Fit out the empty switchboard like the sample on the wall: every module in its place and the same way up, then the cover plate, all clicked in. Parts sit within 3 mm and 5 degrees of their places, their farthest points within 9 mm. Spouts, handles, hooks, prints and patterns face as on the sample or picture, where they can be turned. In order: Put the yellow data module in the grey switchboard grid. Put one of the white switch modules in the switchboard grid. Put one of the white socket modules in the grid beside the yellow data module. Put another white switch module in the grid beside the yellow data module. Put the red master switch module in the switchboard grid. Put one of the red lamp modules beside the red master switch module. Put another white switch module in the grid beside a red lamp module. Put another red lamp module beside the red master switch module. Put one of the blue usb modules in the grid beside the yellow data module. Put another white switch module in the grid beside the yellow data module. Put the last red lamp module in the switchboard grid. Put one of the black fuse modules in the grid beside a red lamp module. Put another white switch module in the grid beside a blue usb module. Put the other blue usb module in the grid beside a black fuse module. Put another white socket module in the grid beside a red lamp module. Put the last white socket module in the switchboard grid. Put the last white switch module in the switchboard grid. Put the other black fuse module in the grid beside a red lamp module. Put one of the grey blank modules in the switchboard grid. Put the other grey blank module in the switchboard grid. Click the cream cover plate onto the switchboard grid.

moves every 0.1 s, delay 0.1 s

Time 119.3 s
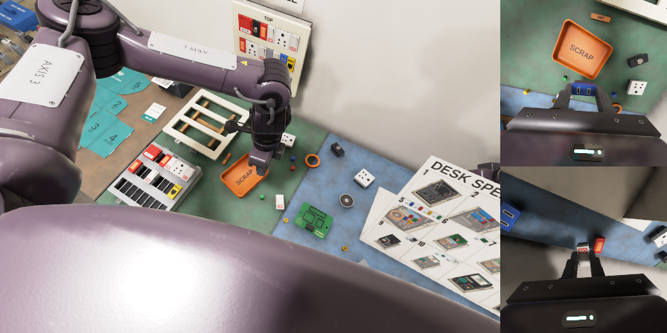C562 R645661320486594531401484502021e625563236 L506650330501600501541499591043e438553330

R474478509508485505500e502494502 L462501501500519500500e470492495
R465483513506486505500e500495507 L465503501500517500500e473492493
R457490517504487504500 L471504501500515500500
R452496520503489502500 L480504501500511500500
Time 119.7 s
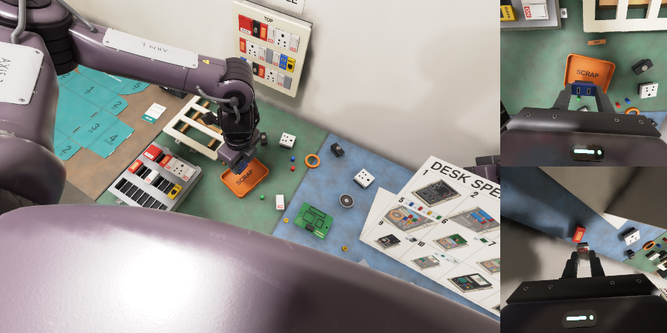C562 R637654323473589536404479480021e626561235 L492651331500600501562499578043e424550328

R450498522501491501500 L490504501500507500500
R450499524500494500500
R451499525500496498500 L498500499500501500500
R452500526499497498500
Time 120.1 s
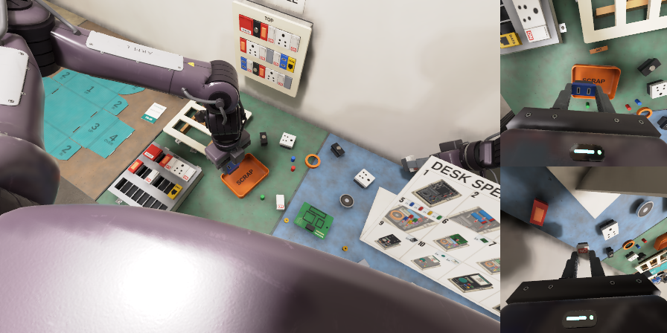C562 R613652334464587533410477464021e625563242 L485653331500600500573500568043e420549326

R452499527498498497500e486503534
R453499528497500496500 L499500499
R455499527496502495500
R457500522494504493500
